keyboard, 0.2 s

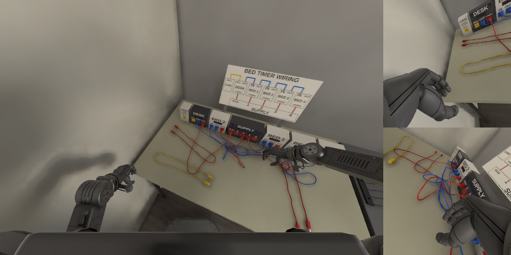R 394 617 285, -6 99 -11, -58 5 82, 26, tips 13 20 104, 18 58 105, 3 59 105, -10 59 102, -23 60 92. L -261 581 194, 14 99 2, 17 0 -99, 28, tips 13 -19 104, 17 -60 105, 3 -59 105, -11 -60 102, -23 -62 91. Base. Head 0 50. Camera 703, 0 77 64, 100 0 0

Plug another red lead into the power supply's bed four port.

R> d5 s19 q11 L> x1
